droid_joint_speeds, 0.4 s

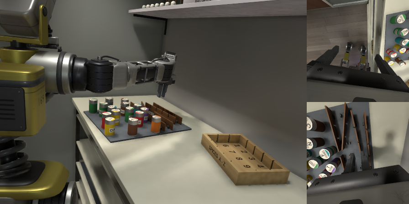R joints 91 54 -83 40 -89 89 -40, 546 -520 132, 14 8 -99, 46 -89 -1, 18. L joints 117 20 -91 93 -64 97 -106, 402 37 271, 0 0 -100, 0 -100 0, 110. Torso joints 393. Base. Camera -685 -275 444, 95 -16 -27, -14 -99 10

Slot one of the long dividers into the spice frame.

[-0.01, -0.05, 0.01, -0.11, 0.00, -0.04, -0.07, 0.84, 0.00, 0.00, 0.00, 0.00, 0.00, 0.00, 0.00, 0.00, 0.000, 0.000, 0.000, 0.000]
